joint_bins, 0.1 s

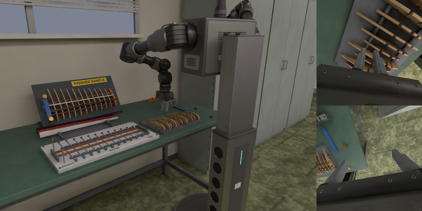R joints -49 139 31 110 -53 19 142, 492 -387 1138, 0 0 -100, 13 -99 0, 110. L joints 77 17 -116 119 -69 -25 -56, 350 135 906, 0 0 -100, -91 -40 0, 20. Torso joints 882. Base. Camera -877 933 1383, 82 -50 -29, -52 -85 0

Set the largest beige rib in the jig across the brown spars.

128 128 128 128 128 128 128 255 127 130 128 131 127 126 144 46 128 128 128 128
